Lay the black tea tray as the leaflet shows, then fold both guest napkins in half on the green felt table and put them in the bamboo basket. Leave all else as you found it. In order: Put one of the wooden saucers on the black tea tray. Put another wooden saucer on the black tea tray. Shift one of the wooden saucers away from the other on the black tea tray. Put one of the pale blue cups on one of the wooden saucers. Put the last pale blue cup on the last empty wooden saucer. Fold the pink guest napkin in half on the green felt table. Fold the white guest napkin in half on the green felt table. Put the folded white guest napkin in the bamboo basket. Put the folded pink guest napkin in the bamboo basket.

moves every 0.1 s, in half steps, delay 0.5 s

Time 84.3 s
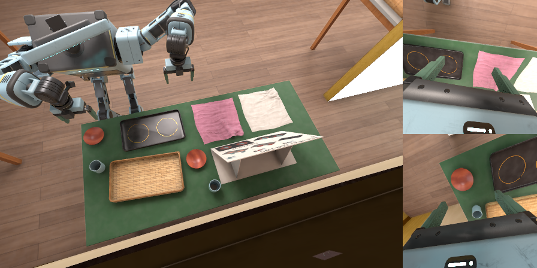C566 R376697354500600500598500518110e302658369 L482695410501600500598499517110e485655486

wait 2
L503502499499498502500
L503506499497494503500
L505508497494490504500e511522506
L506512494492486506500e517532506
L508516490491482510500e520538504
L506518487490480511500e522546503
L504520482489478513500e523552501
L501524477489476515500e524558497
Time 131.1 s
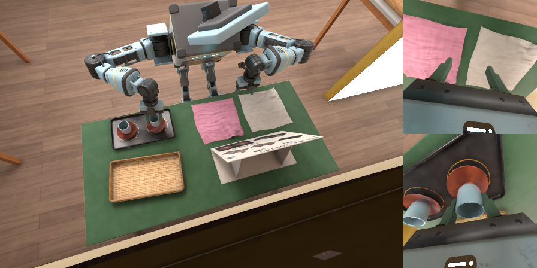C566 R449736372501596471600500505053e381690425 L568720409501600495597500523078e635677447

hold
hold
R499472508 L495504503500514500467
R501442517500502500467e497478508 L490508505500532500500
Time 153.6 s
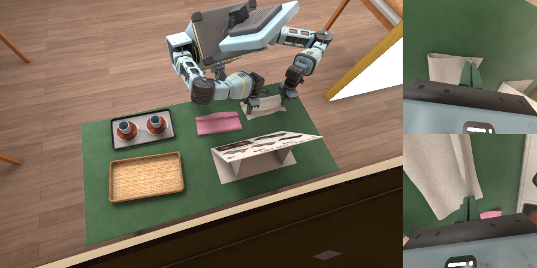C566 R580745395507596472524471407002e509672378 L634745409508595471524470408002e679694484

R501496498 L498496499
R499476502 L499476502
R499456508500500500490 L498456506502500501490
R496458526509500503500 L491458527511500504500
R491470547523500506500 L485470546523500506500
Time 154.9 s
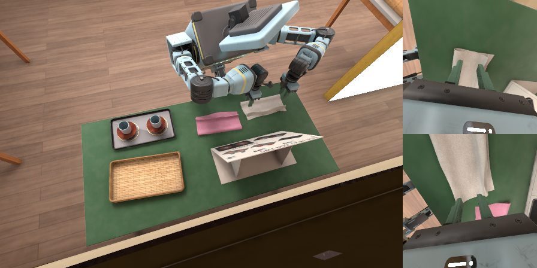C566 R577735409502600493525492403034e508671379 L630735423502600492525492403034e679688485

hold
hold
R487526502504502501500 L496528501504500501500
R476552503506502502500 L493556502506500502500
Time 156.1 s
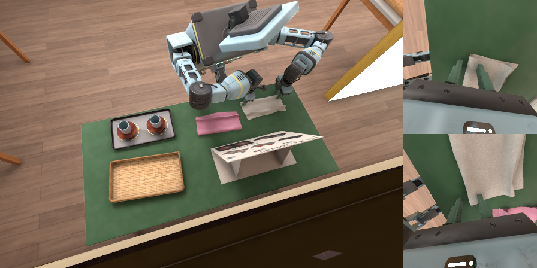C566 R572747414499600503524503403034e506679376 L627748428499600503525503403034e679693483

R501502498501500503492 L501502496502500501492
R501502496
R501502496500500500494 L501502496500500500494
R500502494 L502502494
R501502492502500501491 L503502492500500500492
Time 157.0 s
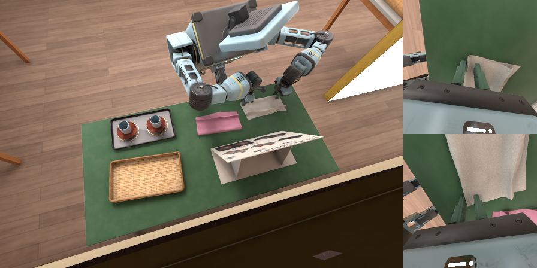C566 R572748414499600502524502403019e506679376 L628748427500600502525502403020e679693483

L503502492
hold
hold
R503476492498500499500 L503476492498500499500
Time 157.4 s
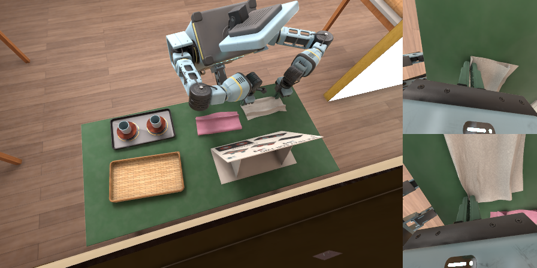C566 R573748412499600503524503403002e506679375 L628748425499600503525503403003e679693481

R504448489496500499500 L504450489496500499500
R503428486496500499500 L503430486496500499500
R503420484496500499500 L503422484496500499500
R506412475492500497500e494480504 L506416477494500498500e492462491
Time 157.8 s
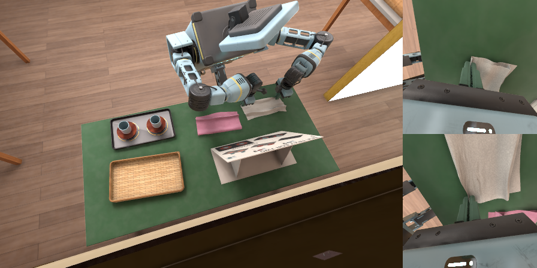C566 R573748411499600503524503403002e506680375 L628748424499600503525503403002e679693481

R509408467490500499500e490446518 L508414469492500497500e492456487
R508408458488500498500 L508412463489500496500
R503408453486500497500 L504412457486500497500
R483424442487498496500 L486422447486498497500
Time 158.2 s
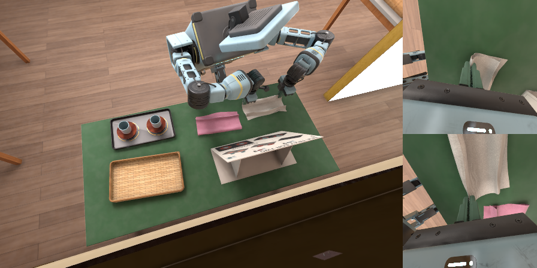C566 R574734408500600501524501403002e503673377 L629734421500600500525500403002e678688480

R462444430489496496500 L463438439489496496500
R440470425491494497500 L440462438489494494500e460460436
R428490425491492497500 L425486441489492496500
R423498428490492499500e410510491 L418496443491492497500
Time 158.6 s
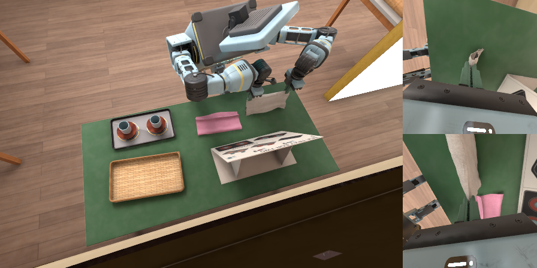C566 R575716401502600493525493403002e501662380 L630717415502600494525493403002e675679476

R422498430492492499500 L417500445492492497500
R424498431492492499500 L417500445492492497500
R423500428492492499500 L415500444491492497500
R423500428492492497500 L415500444491492497500e428480438
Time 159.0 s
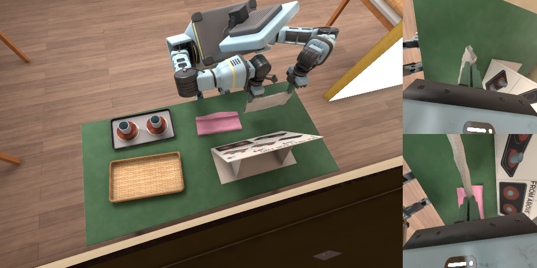C566 R566706386505599485528484405002e485661378 L621706402505599485528484405002e667671463

R422498430492492497500 L417500445491492497500e425478446
R424498431490492499500 L417500445491492497500e422484449
R428500432492494499500 L421500446492492499500e423490453
R439500442494494498500 L434500457494494500500
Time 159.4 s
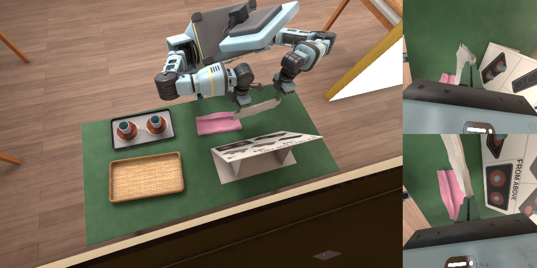C566 R549705370508598479533478408002e466666378 L603705390508598480533478408002e654668447

R455498458494496498500 L451498469494496498500
R477498480 L476500484496498499500
R494500494 L494500494
hold
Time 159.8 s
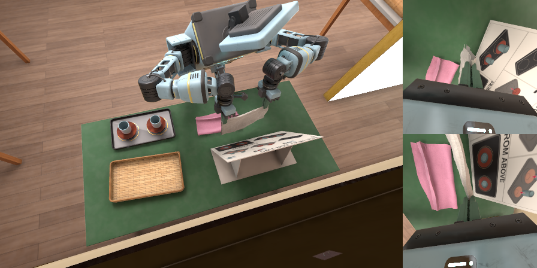C566 R532705355511596474539472412002e450671380 L584705378512596475538472412002e636664436

hold
hold
hold
hold
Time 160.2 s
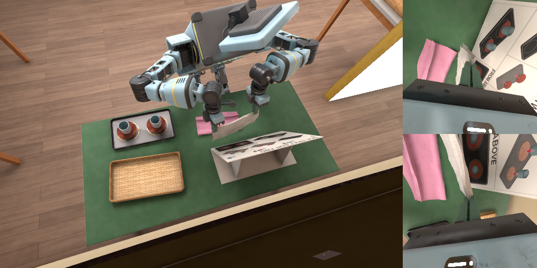C566 R524705347513595472540469414002e445674382 L575705372513595472540469414002e629664432

B500498499
B501494497
B501490495
B502486494
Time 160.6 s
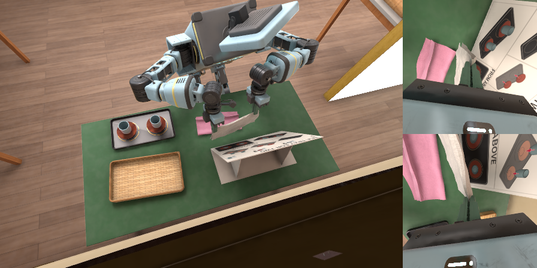C566 R524705347513595472540469414002e445674382 L575705372513595472540469414002e629664432

B502482492
B503479490
B503476488
R498500499 B503473487
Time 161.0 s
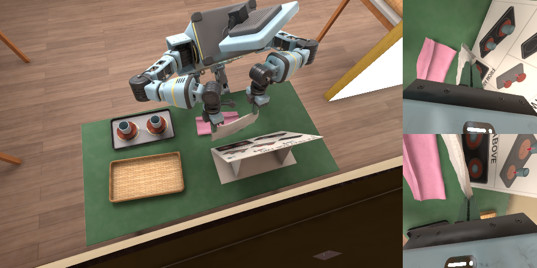C566 R522705347513595471540469414002e442674381 L574705371513595472540469414002e627664430

B504470486
B504468485
B504466484
B504464484
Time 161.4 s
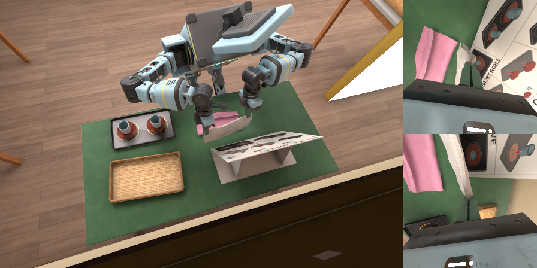C566 R511705343512595471537469413002e431674380 L563705365512595471538469413002e617664423

B505463483
B505463482
B505462482
B504462482
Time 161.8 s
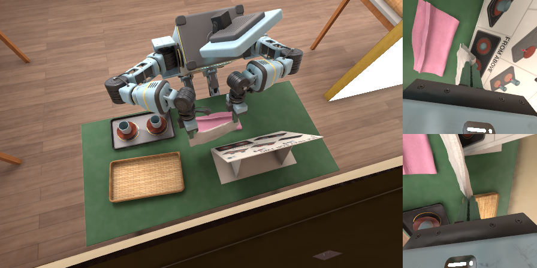C566 R492705337511595471533469411002e413674378 L545705357511595471534469411002e601664412

B504462482
B504463483
B505464483
B505466484
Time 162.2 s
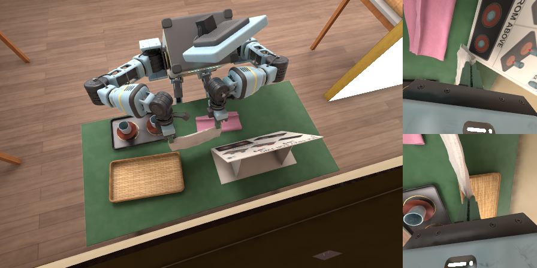C566 R466705331509595470528469409002e392674376 L520705348509595470528469409002e582664400

B504468485
B503470486
B503473487
B503476488
